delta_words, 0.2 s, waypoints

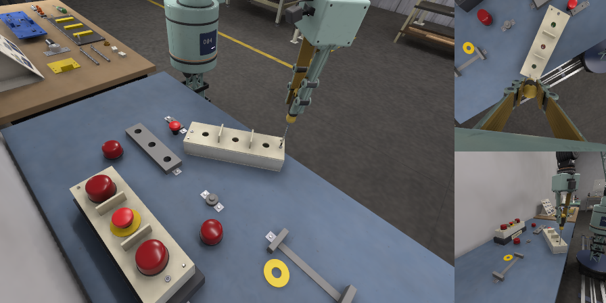R 206 329 495, 0 100 0, -11 0 99, 30. Base. Camera 569, 6 74 68, 100 -8 0

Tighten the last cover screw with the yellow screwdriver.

R down 1 near 1 ccw 20 close 10 B500500500
